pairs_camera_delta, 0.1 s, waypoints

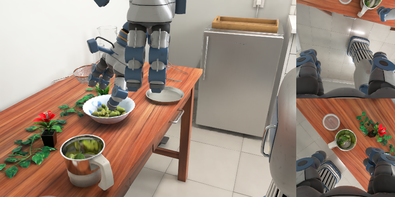R -100 -20 653, -46 85 27, -43 -48 76, 83, tips 0 -53 116, 15 51 117, -15 53 118. L 6 -58 417, -1 90 43, 14 -42 90, 115, tips 0 72 116, 15 -71 117, -15 -71 117. Camera 512, 0 -90 -43

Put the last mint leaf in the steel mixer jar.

R: position x=+0 y=+0 z=+0 rotation rx=-0.1 ry=-0.1 rz=+0.3 grip=+32 thumb thumb_x=+0 thumb_y=-17 thumb_z=+0 index index_x=+0 index_y=+19 index_z=+0 middle middle_x=+0 middle_y=+18 middle_z=+0 | L: position x=+0 y=+0 z=+1 rotation rx=+0.3 ry=+0.4 rz=+0.0
